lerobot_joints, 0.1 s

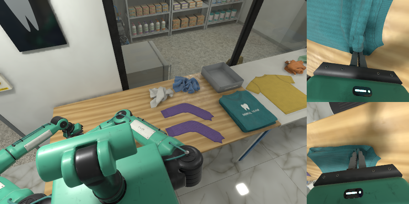R joints 74 -23 -103 77 -100 98 102, 360 220 37, 0 -31 -95, 0 95 -31, 6. L joints 70 50 -88 98 88 -65 -135, 583 221 37, 0 -32 -95, -1 95 -32, 4. Torso joints 649. Base. Camera -97 -79 990, 64 -19 -74, -31 -95 -2
{"right_j1.pos": 73.7, "right_j2.pos": -22.9, "right_j3.pos": -103.2, "right_j4.pos": 76.9, "right_j5.pos": -99.8, "right_j6.pos": 98.2, "right_j7.pos": 102.4, "right_grip.pos": 6, "left_j1.pos": 69.6, "left_j2.pos": 50.2, "left_j3.pos": -87.6, "left_j4.pos": 97.6, "left_j5.pos": 88.4, "left_j6.pos": -65.0, "left_j7.pos": -135.0, "left_grip.pos": 3, "t1.pos": 648.6, "forward.pos": 0.0, "left.pos": 0.0, "turn_left.pos": 0.0}

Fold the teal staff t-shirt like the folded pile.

{"right_j1.pos": 73.8, "right_j2.pos": -22.6, "right_j3.pos": -103.2, "right_j4.pos": 77.3, "right_j5.pos": -99.7, "right_j6.pos": 98.3, "right_j7.pos": 102.6, "right_grip.pos": 0, "left_j1.pos": 69.6, "left_j2.pos": 49.9, "left_j3.pos": -87.6, "left_j4.pos": 97.6, "left_j5.pos": 88.3, "left_j6.pos": -64.9, "left_j7.pos": -134.8, "left_grip.pos": 0, "t1.pos": 648.5, "forward.pos": 0.0, "left.pos": -0.1, "turn_left.pos": 0.0}
